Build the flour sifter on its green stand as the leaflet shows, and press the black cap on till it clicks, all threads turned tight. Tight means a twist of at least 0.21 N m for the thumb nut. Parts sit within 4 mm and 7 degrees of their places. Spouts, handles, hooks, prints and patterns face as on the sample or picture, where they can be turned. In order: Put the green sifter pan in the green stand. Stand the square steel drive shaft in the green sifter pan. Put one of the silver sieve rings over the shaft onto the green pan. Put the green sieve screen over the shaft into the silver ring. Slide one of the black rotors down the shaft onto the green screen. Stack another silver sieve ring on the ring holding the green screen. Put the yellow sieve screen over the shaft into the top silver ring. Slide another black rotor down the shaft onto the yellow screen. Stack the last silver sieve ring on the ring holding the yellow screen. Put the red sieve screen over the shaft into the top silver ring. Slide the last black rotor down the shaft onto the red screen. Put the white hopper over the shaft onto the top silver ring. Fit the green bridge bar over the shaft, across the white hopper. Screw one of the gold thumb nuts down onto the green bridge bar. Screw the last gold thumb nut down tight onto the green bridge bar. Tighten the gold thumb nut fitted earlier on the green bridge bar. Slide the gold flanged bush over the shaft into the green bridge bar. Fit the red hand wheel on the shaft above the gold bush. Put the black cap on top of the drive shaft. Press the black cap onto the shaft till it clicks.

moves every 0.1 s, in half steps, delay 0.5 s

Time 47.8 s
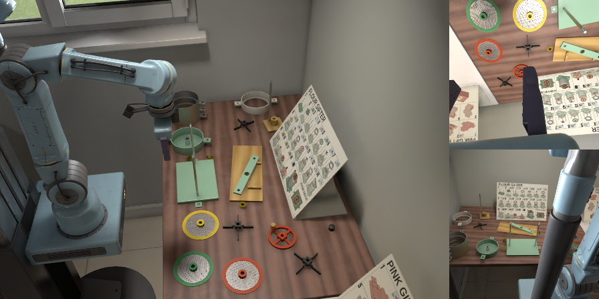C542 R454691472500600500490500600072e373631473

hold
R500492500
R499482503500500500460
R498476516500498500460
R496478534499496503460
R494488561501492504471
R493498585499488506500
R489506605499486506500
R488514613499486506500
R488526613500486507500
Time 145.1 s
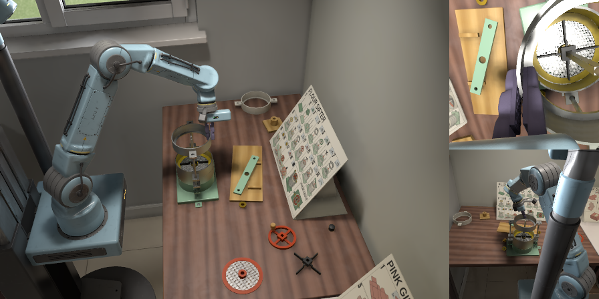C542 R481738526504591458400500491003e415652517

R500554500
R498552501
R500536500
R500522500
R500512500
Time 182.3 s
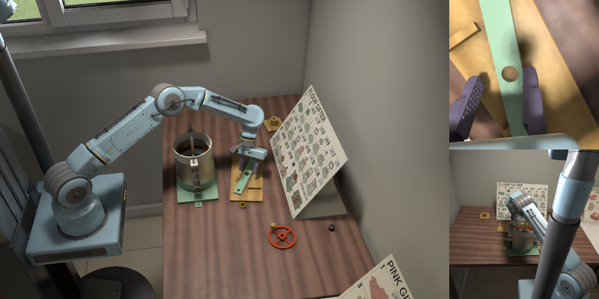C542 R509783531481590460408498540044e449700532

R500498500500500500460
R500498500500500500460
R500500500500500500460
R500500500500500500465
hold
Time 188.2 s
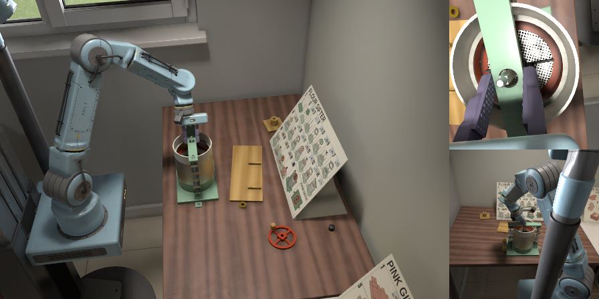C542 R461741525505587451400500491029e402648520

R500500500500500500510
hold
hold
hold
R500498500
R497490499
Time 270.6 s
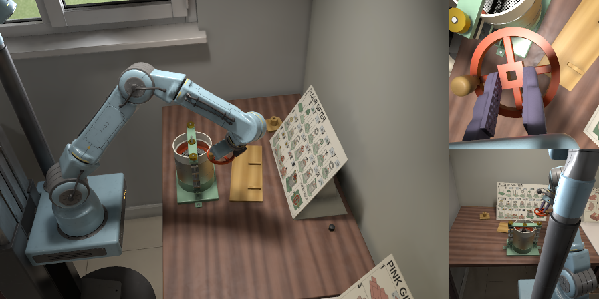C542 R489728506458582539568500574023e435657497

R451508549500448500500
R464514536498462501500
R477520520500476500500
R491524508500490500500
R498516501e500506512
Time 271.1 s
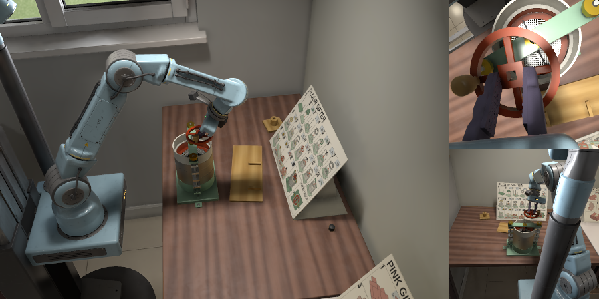C542 R470724524443582506510499599023e426652504

hold
hold
hold
hold
hold
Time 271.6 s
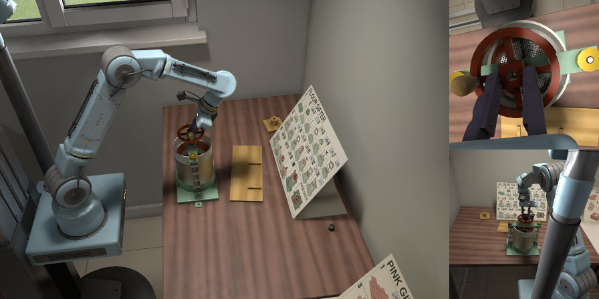C542 R465729529443582494490500600023e424653508

R500506500
R500512500
R500516500
R500516500
R500516500
R500516500
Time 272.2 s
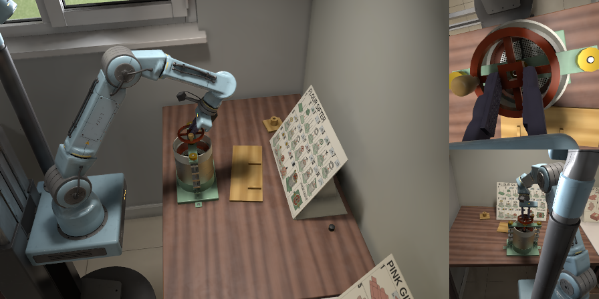C542 R465729529443582495490500600023e424653509

R500516500
R500514500
R500514500
R500512500
hold
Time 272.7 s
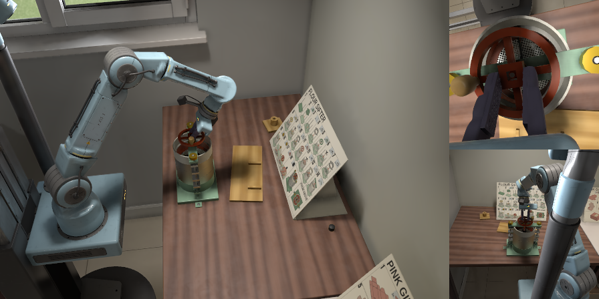C542 R465734529443582495490500600023e426654510

hold
hold
R500500500502500499510
hold
R501500497500500500500
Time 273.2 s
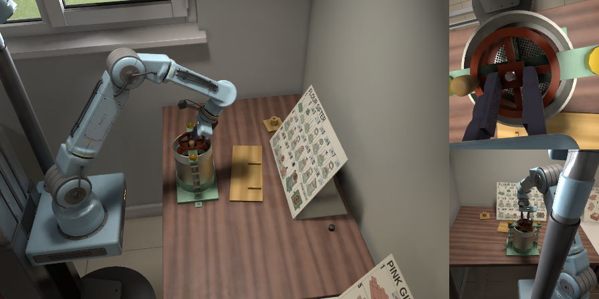C542 R465737529443582495490500600023e427655510

hold
R501494502
R501484504
R499466503
R498444501
R507442496500506500500
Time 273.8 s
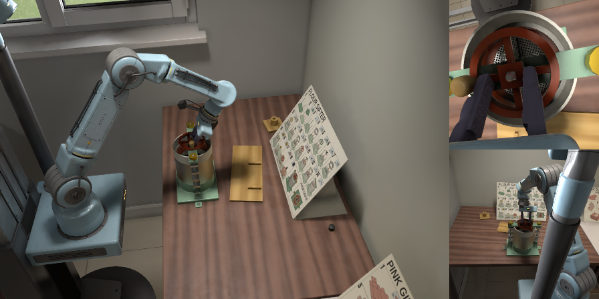C542 R465737529443582495490499600033e426655510

R518460488501514502500
R534486475501526504500
R550512463501538504500
R565530453501550504500
R578538444502560506500
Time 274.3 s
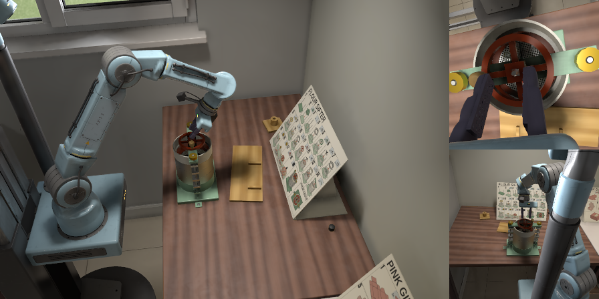C542 R465726529443582496492499600033e424652507

R585542440502564506500
R590544437503566505500e562548474
R592542436502568503500
R593542435502568503500
R592542436505568504500
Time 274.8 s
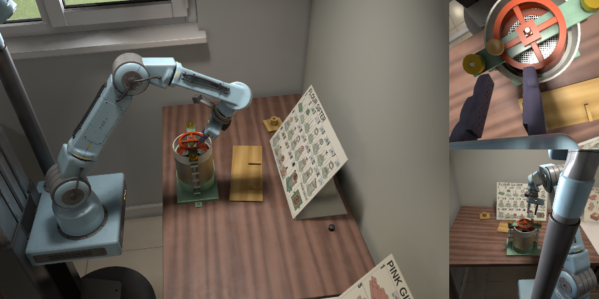C542 R480729519443580520531499595033e435658502

R593544435507568503500
R595544433506568501500
R595544433504568499500
R597544432504568499500
R597542430506568498500e538566478
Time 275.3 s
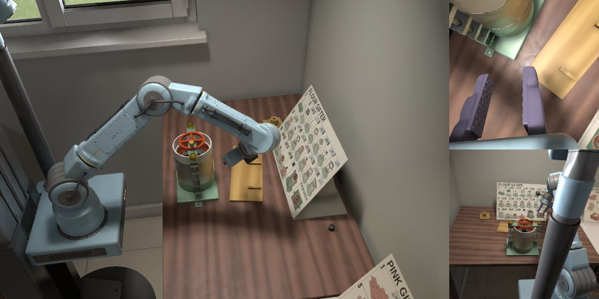C542 R505741501463576553582500557033e451672493

R597542430506570498500
R596542431506568498500
R598542427505568497500
R599544424505570497500
R593540430504566495500
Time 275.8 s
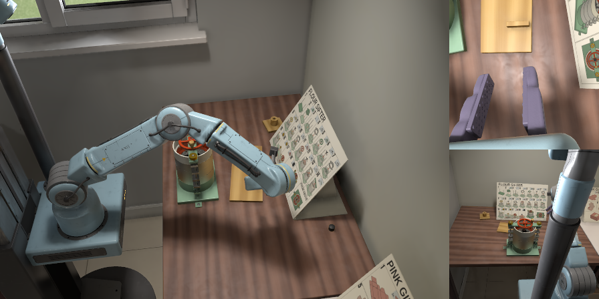C542 R532753481503573569600500497033e463689484

R585536436504560495500
R565532450504548495500
R545532466501534494500
R535532484499520496500
R535534510499508498500
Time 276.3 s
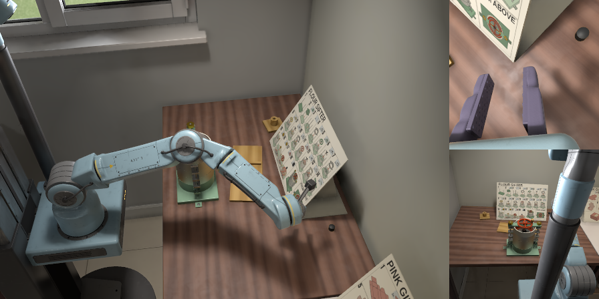C542 R558764461545569557579500438033e470707477

R540530529
R545520535
R548514533
R540512529
R529508522
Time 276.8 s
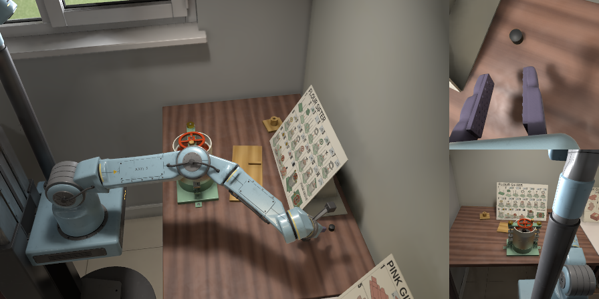C542 R571773454560567544559500419033e473719473

R516502513
R506502506
hold
hold
R500512500
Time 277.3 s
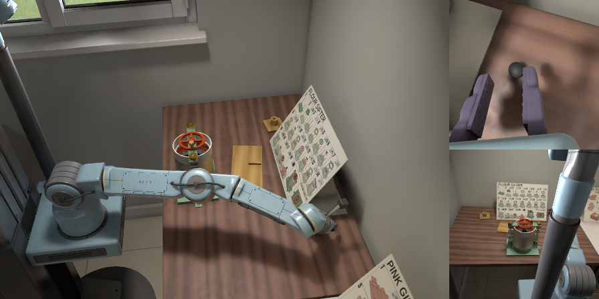C542 R582777462560567543559500419033e473735463

R499526503
R499536503
R498540501
R498532501
R497522502
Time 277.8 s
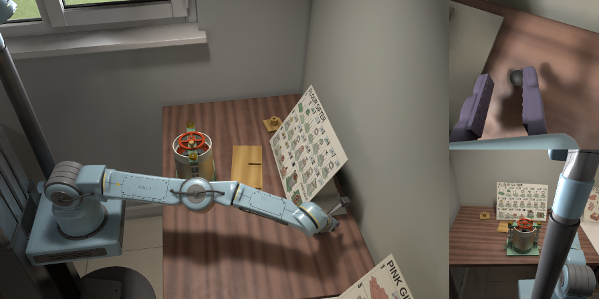C542 R583779463560567543559499419033e473737460

R499508503
hold
hold
R500500500500500500467
hold
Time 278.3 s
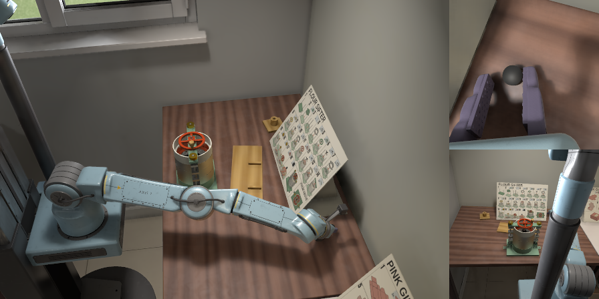C542 R582787464560567544559499419033e473743460

hold
hold
hold
hold
hold
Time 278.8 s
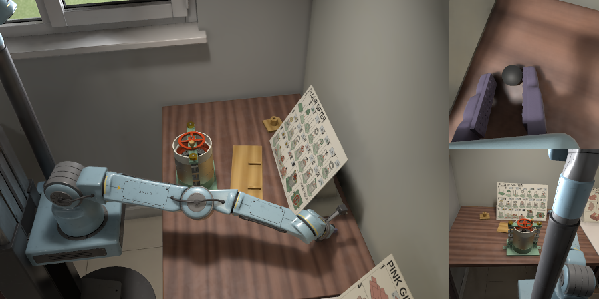C542 R582788464560567544559499419020e472744459

hold
R500486500
R497476499
R488474493
R479478485
R472480480e504450543
R463480472e498450542
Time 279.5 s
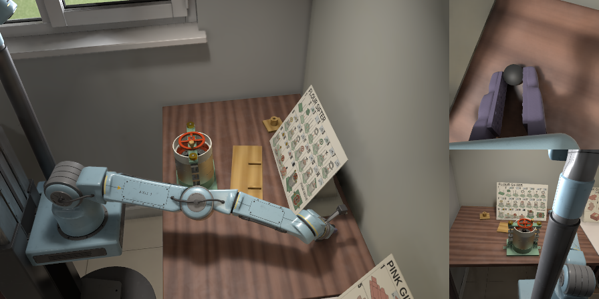C542 R582788464560567544559499419018e473742460

R450478463e498440534
R452474467e496446524
R467474479
R475466495500498500500
R475456509500494500500
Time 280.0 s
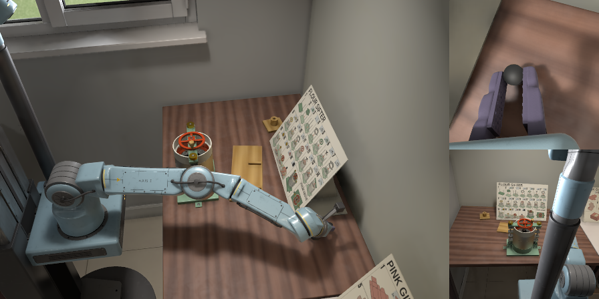C542 R577781460560567544559499419018e474728472

R466440525500492500500
R455422534501488502500
R447404539499486503500
R445402540498486501500e464412540
R443400544500486500500e458414539
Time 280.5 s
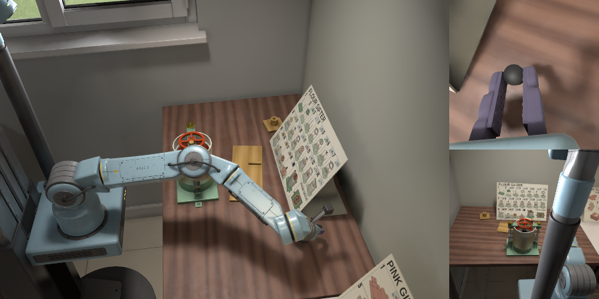C542 R567773455560566544560499420018e472714478

R441402545501484502500e454416532
R435406547501482502500
R428418551500482500500
R421432558500480500500
R411444565498478501500
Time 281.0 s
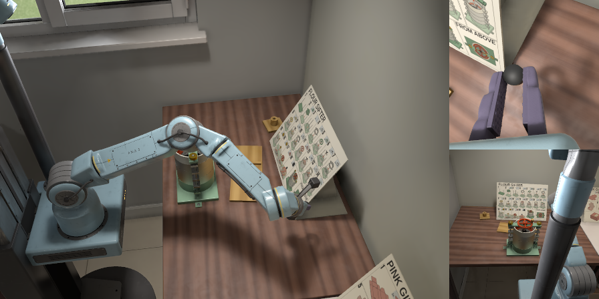C542 R553750465555566551569499427018e463690488

R404462569499476503500
R399478573501474502500
R399490573500472500500e430448524
R401496572498474501500
R398500574498474501500
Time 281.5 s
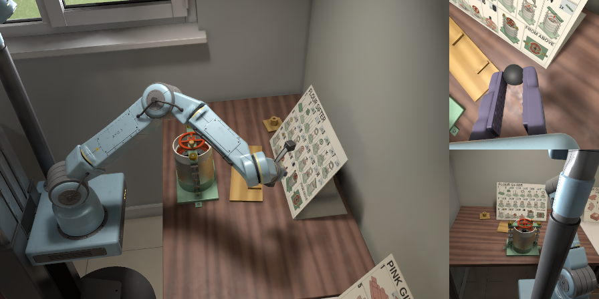C542 R533727479546566560580499440018e446667496

R395500573498474501500
R398500571501474502500
R398500574501472502500
R403500570498474501500
R408500564498476501500
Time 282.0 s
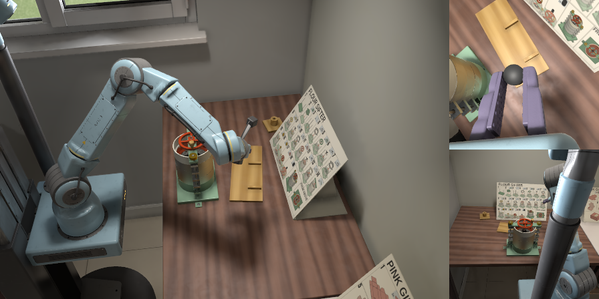C542 R506723499530566569592499460018e426652502

R421506554500480500500e452480500
R444516539500486500500
R469526525500492500500
R488528510500496500500
R497520502
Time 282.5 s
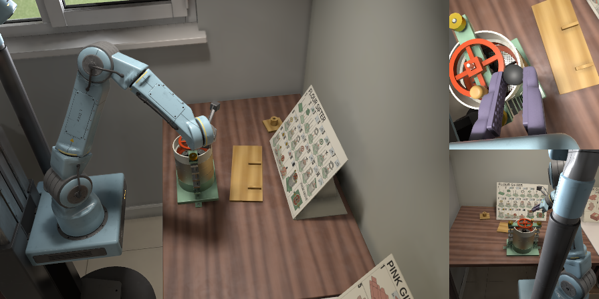C542 R478723518513566574599500484018e407642501

hold
hold
hold
hold
R500506500
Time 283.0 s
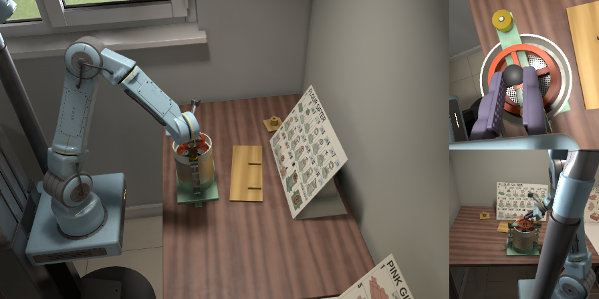C542 R468729526506566575600499493018e405642503

R500512500498500501500
R500514500
R499512498
R499512498
R500510500
